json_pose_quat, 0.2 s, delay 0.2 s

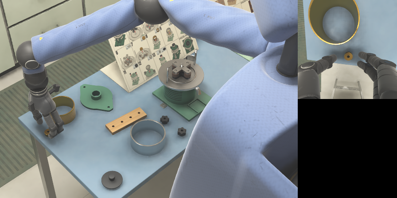R 836 213 43, 0 0 -100, -98 -22 0, 61, tips 0 -42 177, 15 42 178, -15 41 178. Base. Camera -312 582 1360, 57 -41 -71, -58 -82 1
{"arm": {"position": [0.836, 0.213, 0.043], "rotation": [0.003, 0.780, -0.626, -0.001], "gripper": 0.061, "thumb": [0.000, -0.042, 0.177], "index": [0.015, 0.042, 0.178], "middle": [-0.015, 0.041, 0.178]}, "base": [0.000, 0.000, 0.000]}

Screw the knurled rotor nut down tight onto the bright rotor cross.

{"arm": {"position": [0.836, 0.213, 0.035], "rotation": [-0.001, 0.780, -0.625, -0.002], "gripper": 0.038, "thumb": [0.000, -0.027, 0.175], "index": [0.015, 0.029, 0.177], "middle": [-0.015, 0.029, 0.177]}}
